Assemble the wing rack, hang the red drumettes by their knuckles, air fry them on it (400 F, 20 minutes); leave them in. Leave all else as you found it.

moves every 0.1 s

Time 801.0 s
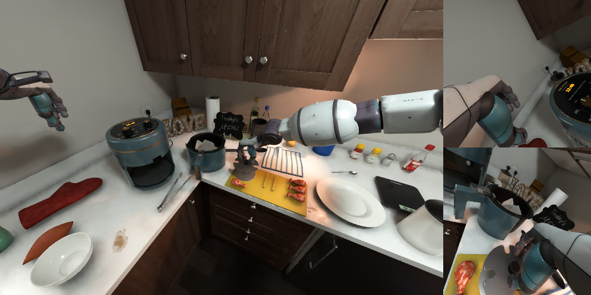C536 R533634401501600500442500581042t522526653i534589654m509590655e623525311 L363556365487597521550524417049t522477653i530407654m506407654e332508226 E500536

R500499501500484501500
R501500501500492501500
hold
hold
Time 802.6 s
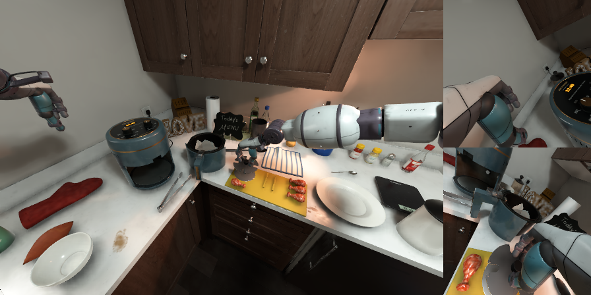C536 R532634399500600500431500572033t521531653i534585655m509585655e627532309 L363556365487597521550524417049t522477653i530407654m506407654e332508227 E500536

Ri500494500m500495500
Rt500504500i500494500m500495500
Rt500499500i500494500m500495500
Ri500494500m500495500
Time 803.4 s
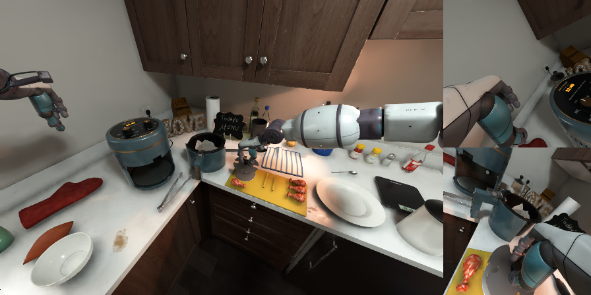C536 R532634399500600500431500572020t521532654i534571656m509575655e627532309 L363556365487597521550524417049t522477653i530407654m506407654e332508227 E500536

Rt501513498i499495498m500495498
Rt502521495i498492496m499490496
Rt501515496i498494497m500493497
Rt501516496i498492497m500492497
Rt501518495i498491497m500491496
Rt502520494i498490496m499490495
Rm499490496
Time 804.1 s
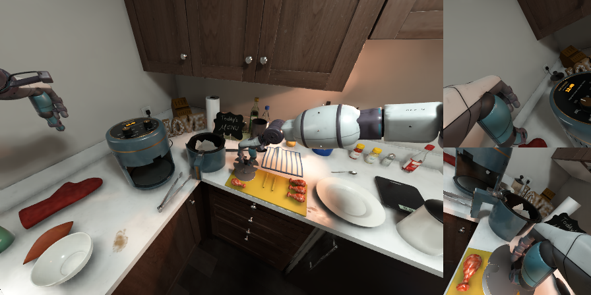C536 R532634399500600500431500572016t521535653i533570655m509574654e627532309 L363556365487597521550524417049t522477653i530407654m506407654e332508227 E500536

R500500500500501500500
R500500500499509500500e502504499
R500501500499518500500e505513498
R500501500500524500500t502522493i498489496m499489495e508523497
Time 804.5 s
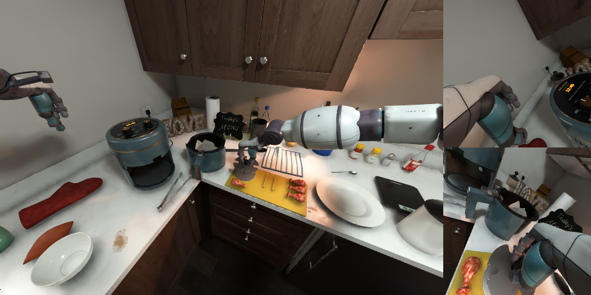C536 R532634399500600499440500580016t521536653i533570654m509574654e628534309 L363556365487597521550524417049t522477653i530407654m506407654e332508227 E500536

R500502499500530499500t502525492i498488495m499487494e508535497
R500502499500536499500t503528491i498486495m499486494e504545499
R500502500500541500500e497549503
R500502500501546500500i497487495
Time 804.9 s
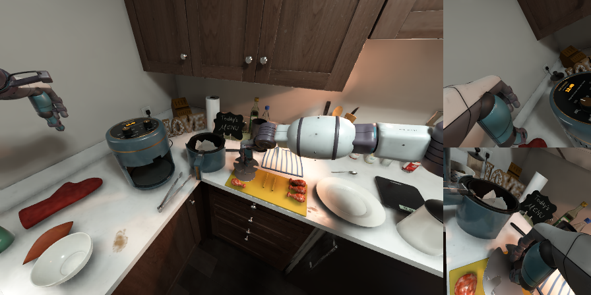C536 R532634399499600499483500598015t521536653i535569654m509574654e629549308 L363556365487597521550524417049t522477653i530407654m506407654e332508227 E500536

R500502500500547499500
R499502500500544498500
R499502500500533499500
R499502499500518499500
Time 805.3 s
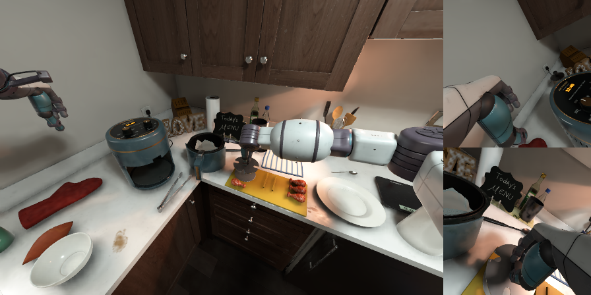C536 R532634399499600501540500592015t521536653i534569654m509574654e621556315 L363556365487597521550524417049t522477653i530407654m506407654e332508226 E500536

hold
hold
hold
hold
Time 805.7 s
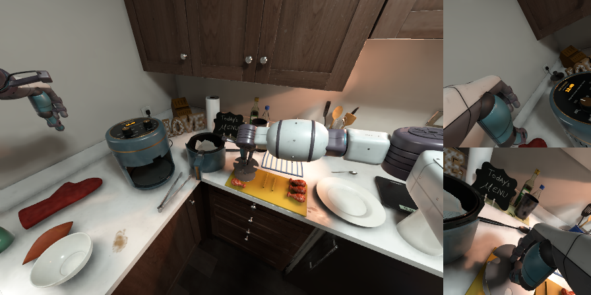C536 R532634399500600501545499589015t521536653i534569654m509574654e619557316 L363556365487597521550524417049t522477653i530407654m506407654e332508227 E500536

R500502500499513500500e488500507
R500502499499527500500
R498502500499538500500
R498502500499542499500e461512520
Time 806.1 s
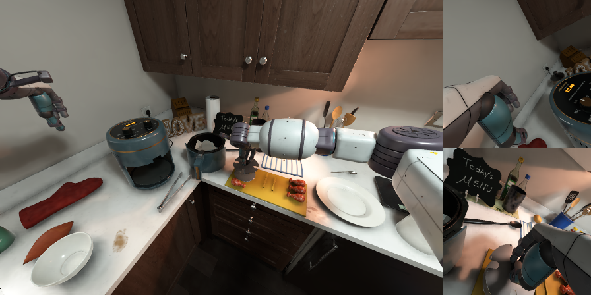C536 R532634400499600501570500572015t521536653i534569654m509574654e611559321 L363556365487597521550524417049t522477653i530407654m506407654e332508227 E500536

R498502499499541499500e462508519
R498502499499535499500e466497517
R498501499499522499500
Re489494506
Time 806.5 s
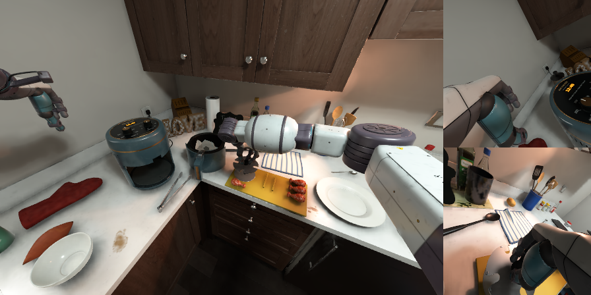C536 R532634399500600501595500532015t521536653i534569654m509574654e600559326 L363556365487597521550524417049t522477653i530407654m506407654e332508227 E500536

R499502499499502500500
hold
Rt503525492i497489496m499488495
Rt503528490i497488495m499487494
hold
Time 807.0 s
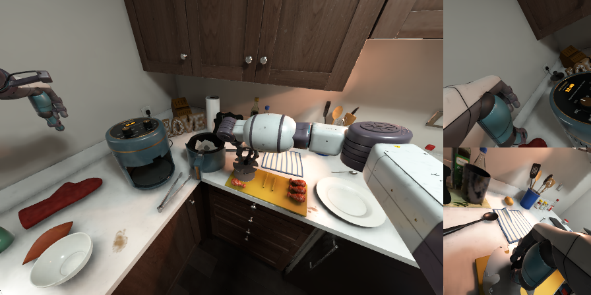C536 R532634399500600500595500530015t521537653i534570654m508574654e599558327 L363556365487597521550524417049t522477653i530407654m506407654e332508226 E500536

R500501499t502514496i499493497m500493497
Rt500499500i500499500m501500500e499493500
R500500499i499500500
R499499500t500499500i499501500m500501500e498487502
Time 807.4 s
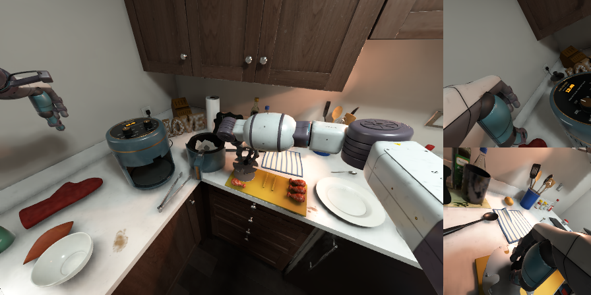C536 R532635399500600500595500530019t521534653i534571655m509575655e599557327 L363556365487597521550525417049t522477653i530407654m506407654e332508227 E500536

R499500500500491500500e505487499
R499499500500476500500t500499500i500501500m500501500
R500499500500461500500t500496500i500505500m500505500
R501500499500451501500t500492500i500513500m500510500
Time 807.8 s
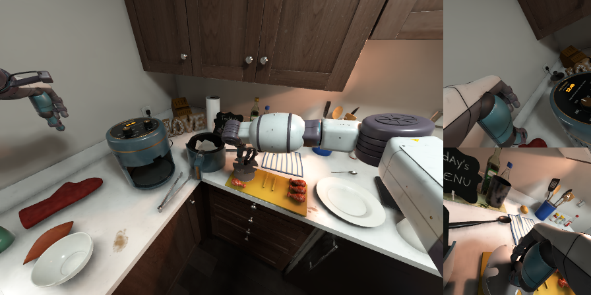C536 R532634399501600500578500563025t521531653i534574655m508579654e605552325 L363557365488597521550524417049t522477653i530407654m506407654e332508227 E500536

R502500499500446501500t500491500i500517500m500512500
R502500499500445501500t500494500e548493471
R500500500500445501500t500499500i500506500
R499499500500446502500e539492472
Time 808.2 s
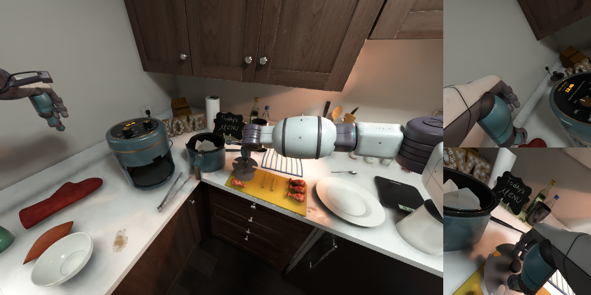C536 R531634399502600499513500599044t521525653i534589655m509589654e621549315 L363556365488597521550524417049t522477653i530407654m506407654e331508227 E500536

R500500500500450502500t500502500
R501499500501457502500e522491482
R501500500500462502500
R500499500500466502500
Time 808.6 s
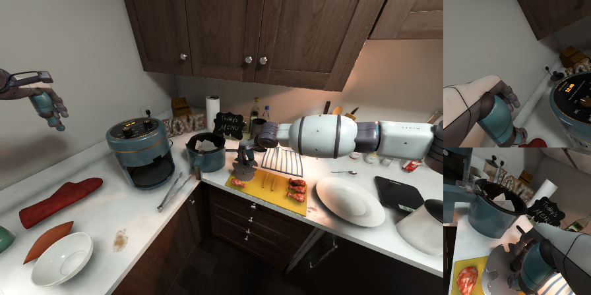C536 R531634399501600500456501590042t521526653i534589655m509589654e630546308 L363556365487597521550524417049t522477653i530407654m506407654e332508227 E500536

R501499501499468502500
R500499501500470501500e501498499
R500498501500472501500
R499499500500472501500e500523500
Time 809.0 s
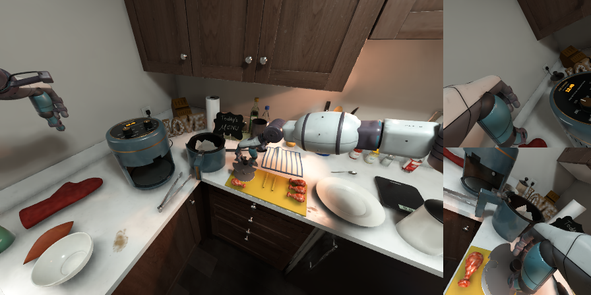C536 R532634399501600500424501565042t521526653i534589655m509589654e631545307 L363556365487597521550524417049t522477653i530407654m506407654e332508227 E500536

R500500500499470501500e499542500
R501501500499468501500e494551502
R501500500499467501500e487548505
R501500500500464501500
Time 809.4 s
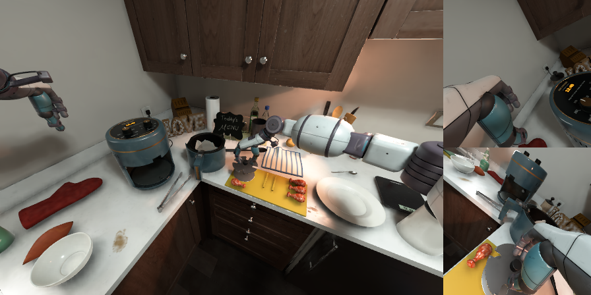C536 R532634398500600500403500526042t521526653i534589655m509589654e629562308 L363556365487597521550524417049t522477653i530407654m506407654e331508227 E500536

R500501500500463500500
R499500500499473500500
hold
hold
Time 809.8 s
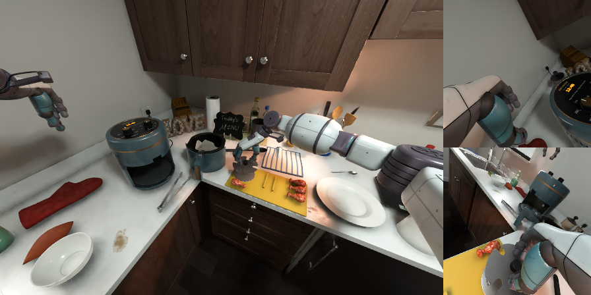C536 R532634398499600500400499495042t521526653i534589655m509589654e622568312 L363557365487597521550524417049t522477653i530407654m506407654e332508226 E500536

R501500499500500499500
hold
R500500500
hold
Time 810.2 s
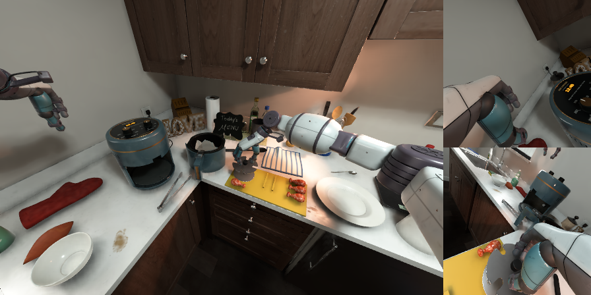C536 R532634399500600500400500495042t521526653i534589655m509589654e621568313 L363556365487597521550524417049t522477653i530407654m506407654e332508227 E500536

hold
R498501500t500501500i500498500m501499500
R497501499t500505500i500494500m501495500
R498501499m500495500
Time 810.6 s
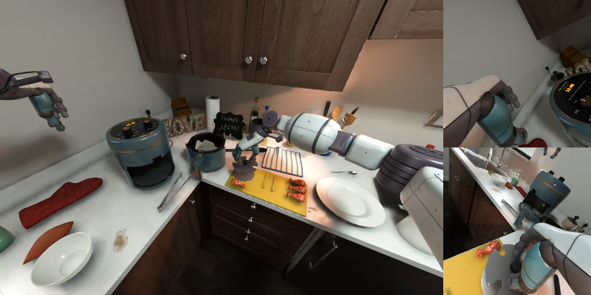C536 R531634398500600500400500495036t521529653i534586655m509587655e621568313 L363556365487597521550524417049t522477653i530407654m506407654e332508227 E500536

R499501500t500504500i500494500m500495500
R500501500t500504500i500494500m500495500
R500502500500503500500t500504500i500494500m500495500
R500501500500516500500t500504500i500494500m500495500
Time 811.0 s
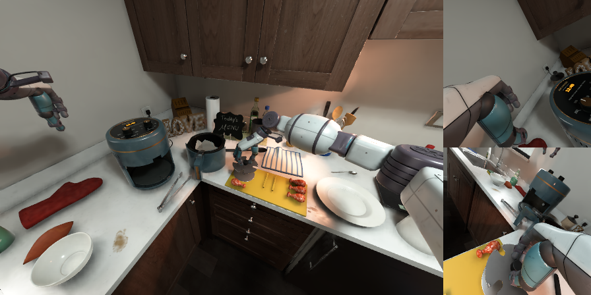C536 R531635398500600500400500498025t521533653i534578655m509580655e621568313 L363556365487597521550524417049t522477653i530407654m506407654e332508227 E500536

R500501500500529500500t500499500i500494500m500495500e522489486
R500500500500535500500i500494500m500495500e524473486
R500500500500535501500i500496500m500495500e519459491
R500500501501534501500i499500500m500495500
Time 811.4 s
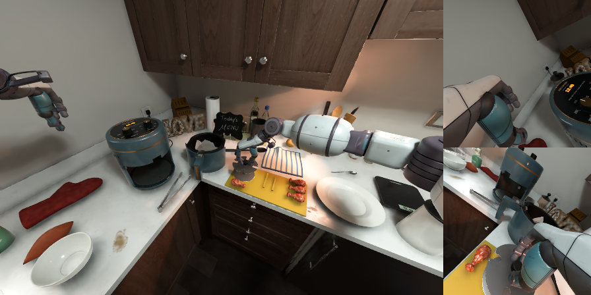C536 R531635399500600499410501543021t521532653i534573655m509575655e628559308 L363556365487597521550524417049t522477653i530407654m506407654e331508227 E500536

R500501500501532500500t501509498i499496498m500497498e510469494
R500502500501530500500t502520495i498491496m499493496
R501500501500529500500t503530491i498486495m499489494
R501501500500529500500m499487494
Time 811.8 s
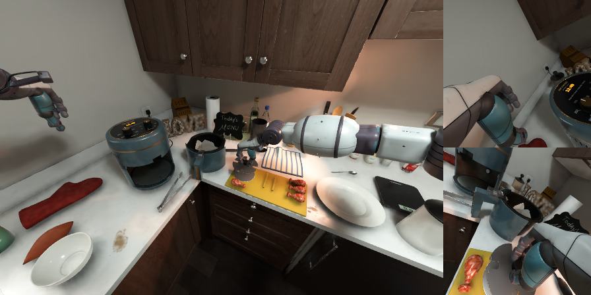C536 R531635398500600499435501576016t521536653i534571654m509574654e631549307 L363556365487597521550524417049t522477653i530407654m506407654e332508227 E500536

R500500500501531500500t503527491i498486495
R500500500501533500500t503527491m499486494e496501503
R500500501501534500500i497487495
R500500501500539499500t504527491
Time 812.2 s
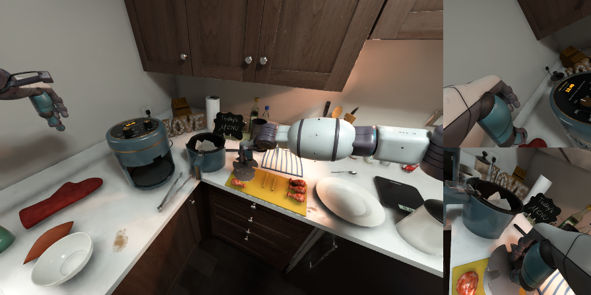C536 R531635399499600500475500597015t520536653i534570654m509574654e630549308 L363556365487597521550524417049t522477653i530407654m506407654e332508227 E500536

R499501500500546499500e478509518
R500500501500551499500
R499500501500553498500e462508528
R500500501500554498500
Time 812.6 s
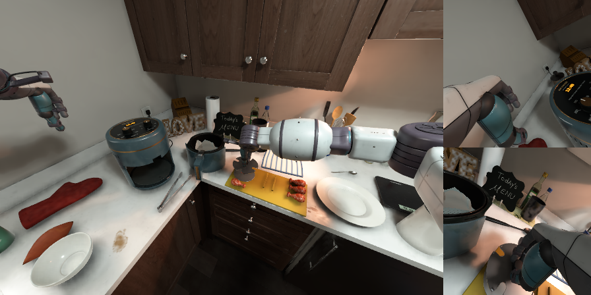C536 R531635399498600500543501590015t520536653i534570654m509575654e620553315 L363556365487597521550524417049t522477653i530407654m506407654e332508227 E500536

R499500500500554498500e452510528
R500500500499550498500
R500500499499544498500t506527491
R500501499499531498500
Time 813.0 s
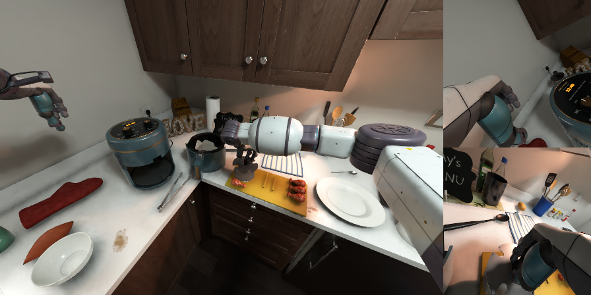C536 R531635399499600501589501545015t520536653i534570654m509574654e604558324 L363557365487597521550524417049t522477653i530407654m506407654e332508227 E500536

Re484503508
R500500499
Rt504520495i498490497m499490496
Rt504519495i498491497
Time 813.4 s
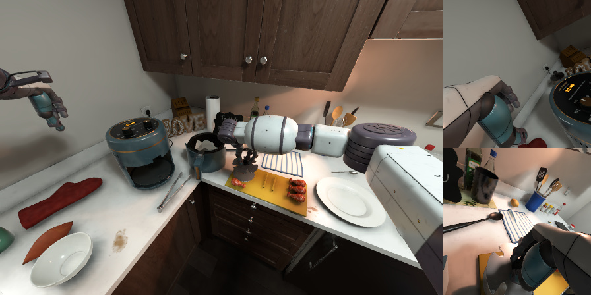C536 R531635399500600500592500539016t521536653i534570654m509575654e601559326 L363556365487597521550524417049t522477653i530407654m506407654e332508227 E500536

R500500500
hold
R500500500
R500498500
R500497500
R500495500t504520494i497490496 L500500500
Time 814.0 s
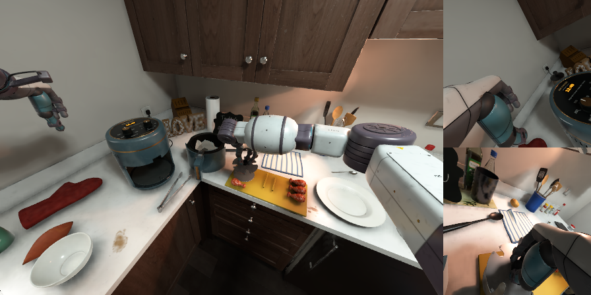C536 R531635399500600500592500539016t522536653i534571655m509574654e600559326 L363556365487597521550524417049t522477653i530407654m506407654e332508226 E500536

R501494501500496500500t504523493i497488495m499489495
R502496503500483500500t504526492i497486495m499488495
R504498505500469500500t503528490i498485494m499488494e526488488
R506498507500458500500e536485482
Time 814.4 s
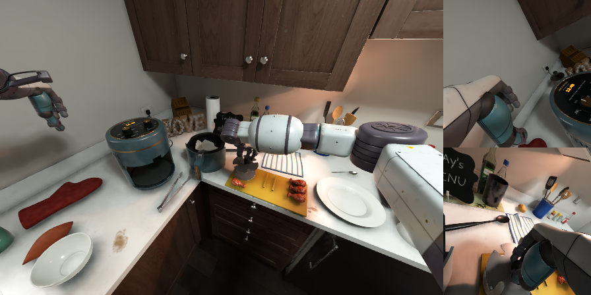C536 R532634400500600500582500558016t522536653i534570654m508573654e606557324 L363556365488597521550524417049t522477653i530407654m506407654e332508226 E500536

R507497508500454501500i497486494e541486478
R506498507500456501500t503527491e540491477
R504500504501463501500e532495480
R501498503501478501500
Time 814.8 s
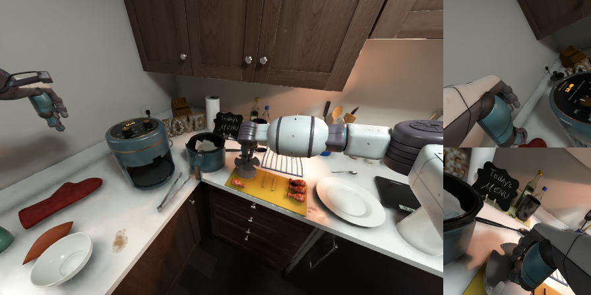C536 R534634403501600499537500593015t522536653i534570654m508573654e619552316 L363556365487597521550524417049t522477653i530407654m506407654e331508227 E500536

hold
hold
hold
hold
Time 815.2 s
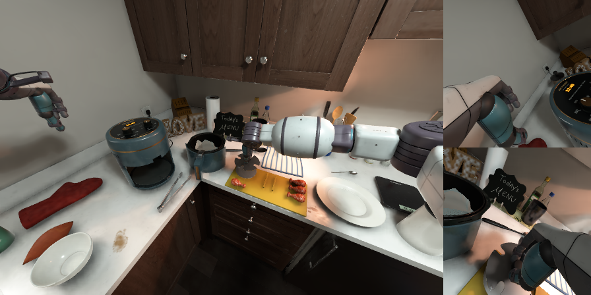C536 R534634403500600500530500596015t522536653i533570654m508573654e621552315 L363556365487597521550524417049t522477653i530407654m506407654e332508227 E500536

hold
Rt502527491
hold
hold
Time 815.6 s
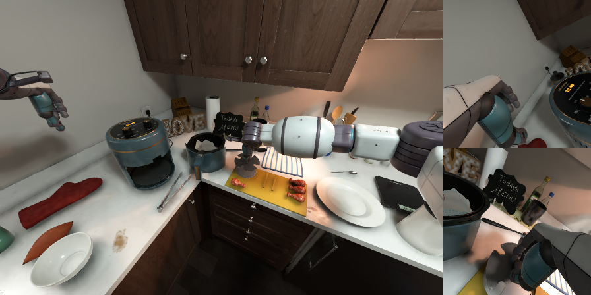C536 R534634403500600500530500595015t522536653i533570654m508573654e621552315 L363556365487597521550524417049t522477653i530407654m506407654e332508227 E500536

R500500500
R500502500
R500504500
R500504500
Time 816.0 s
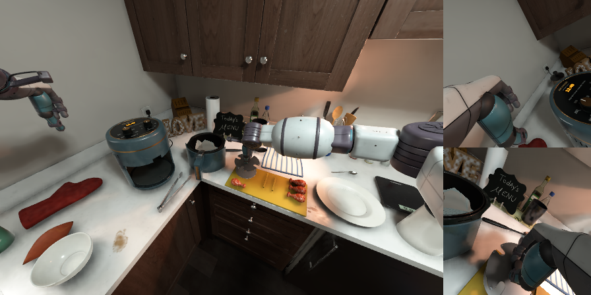C536 R534635403500600500530500595015t522536653i533570654m508573654e621553315 L363556365487597521550524417049t522477653i530407654m506407654e332508227 E500536

R500504500
R500504499
R500504499500511500500t501527491m500488495
R500503499500526500500e480505513
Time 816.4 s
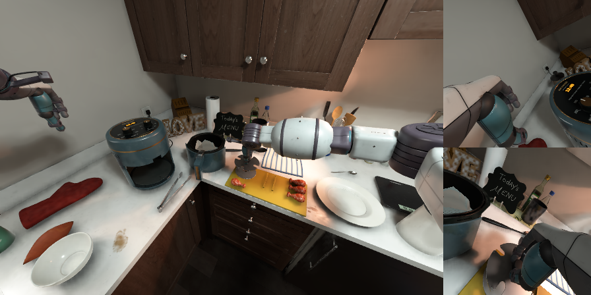C536 R534636404500600500534500594015t521536653i533570654m508574654e620554316 L363556365487597521550524417049t522477653i530407654m506407654e332508227 E500536

R500503500500540500500
R500503500500547499500e460510523
R500503500499548499500
R499503499499544499500t509526492m499485494e460512519
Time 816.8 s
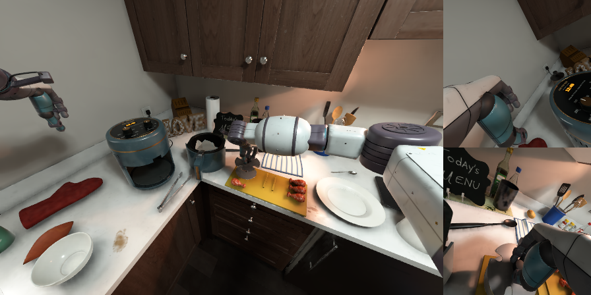C536 R534636404499600500580501559014t516537652i533569654m509576654e607557323 L363557365487597521550524417049t522477653i530407654m506407654e332508227 E500536

R500503499500531499500
R500503499500515499500
hold
Rt510526491
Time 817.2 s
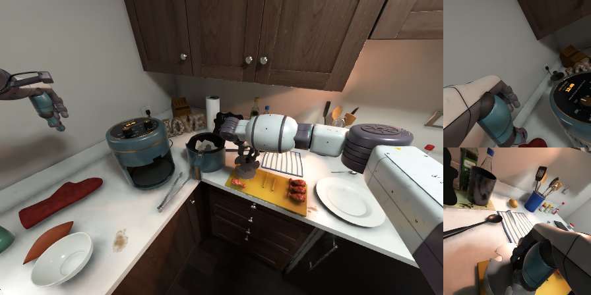C536 R534636404500600500593500536014t516537652i533568654m510576654e600560327 L363557365487597521550524417049t522477653i530407654m506407654e332508227 E500536

hold
Rt511527491
hold
Rt507518495i498492497m499490496
R500502500t501504499i500498499m500497499
R500501500t500499500i500501500m500501500
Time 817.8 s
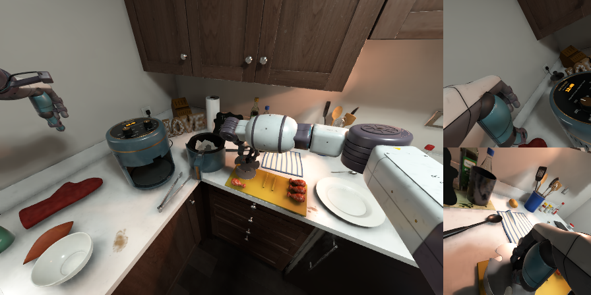C536 R534636404500600500593500536016t516536652i534569654m509576654e600560327 L363556365487597521550524417049t522477653i530407654m506407654e332508227 E500536

R500500500
R500496500t501500500i500501500
R500486499t501500500i500501500m500501500
R500476499t501497500i500504500m500503500
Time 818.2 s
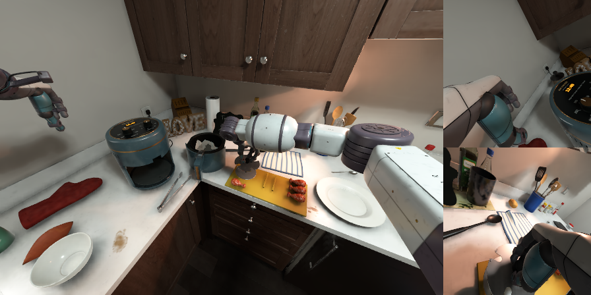C536 R534634403500600500594500535020t516534652i534571654m510578655e600559326 L363556365487597521550524417049t522477653i530407654m506407654e332508226 E500536

R500472500t503493500i500512500m500508499e502482500
R500480499t503491501i500516501m500510500e501481501
R500490500t503490501i500516501m500511500e500486501
R500498500t502493500i500511500m500508500
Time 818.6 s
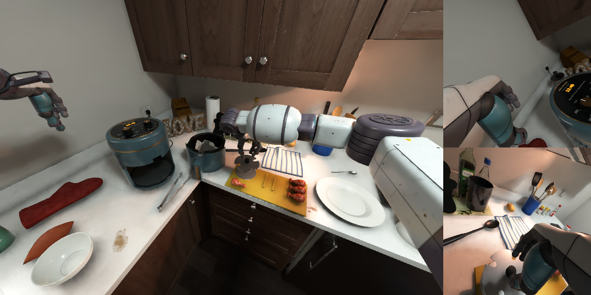C536 R534625404500600500594500535041t519526653i534586655m510588654e600552327 L363556365487597521550524417049t522477653i530407654m506407654e332508227 E500536

Rt502496500
Rt501500500i500503500
hold
Rt500499501i499504501m499498499
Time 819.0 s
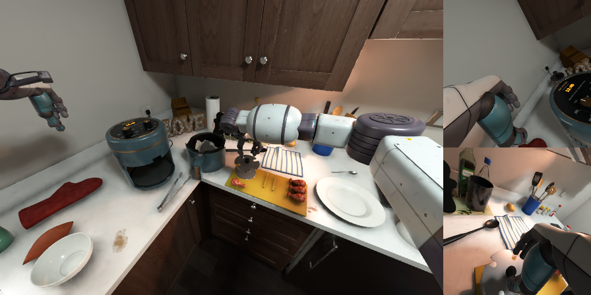C536 R534625403500600500594500535050t521523653i534593655m510593654e600552327 L363556365487597521550524417049t522477653i530407654m506407654e332508227 E500536

Rt500489502i496514502m498483490
Rt500476501i493524501m498470472
Rt501471499i491528498m499466453
Rt501475497i493522496m500482455
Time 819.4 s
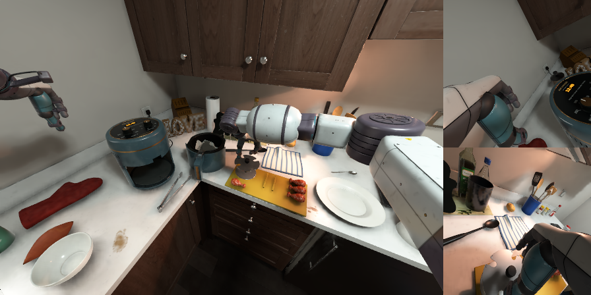C536 R534625403500600500594500535068t521501655i527617656m507562624e600552327 L363556365487597521550524417049t522477653i530407654m506407654e332508227 E500536

Ri495512497m500493472
Rm501497490
Ri498501500m501498494
Ri499500500m501500496
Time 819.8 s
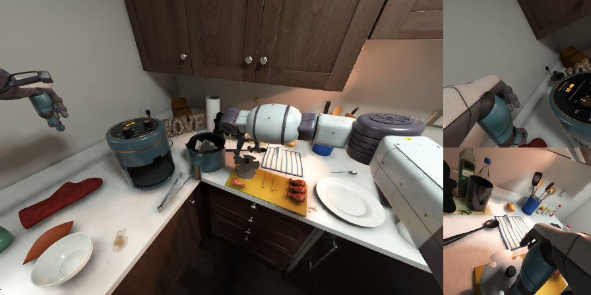C536 R534625403500600500594500535084t522487652i522629653m508554596e600552327 L363556365487597521550524417049t522477653i530407654m506407654e332508227 E500536

Rt500505501i499494502
R501500493503497502500t500508501i500490502
R503501483507493506500t500511501i500488501
R507501471513487511500t500511500i500489500
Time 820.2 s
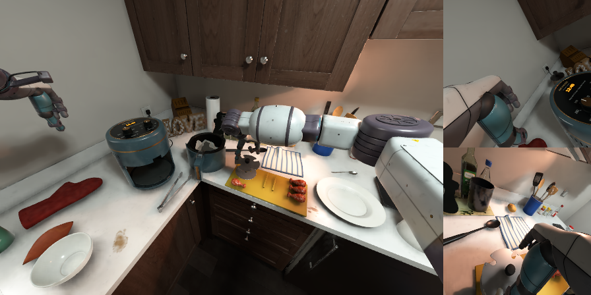C536 R535625401497600504592501539071t522495653i522618655m509555593e606553324 L363557365488597521550524417049t522477653i530407654m506407654e332508226 E500536

R510501461517483514500t500511500i500490499e567506459
R511501454520481516500t500511500i500491500e573508448
R510503452521480518500t500511500i500490500e573512440
R509504452521479518500t500511500i500490500e570517432
